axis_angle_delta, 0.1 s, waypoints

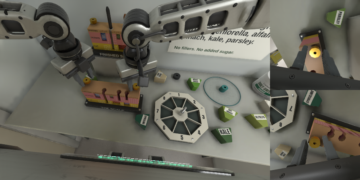R 354 23 132, 0 0 -100, -47 88 0, 36. L 365 214 133, 0 0 -100, 86 -51 0, 36. Base. Head 5 57. Camera 110 6 480, 54 5 -84, 9 -100 0

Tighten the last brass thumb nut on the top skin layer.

right position: 0.1 -0.1 0.0; rotation: 0.00 0.00 1.00 35.8
left position: 0.0 0.0 0.0; rotation: 0.00 0.00 1.00 35.7
base: 0.0 0.0 0.0
head: -0.5 -0.4
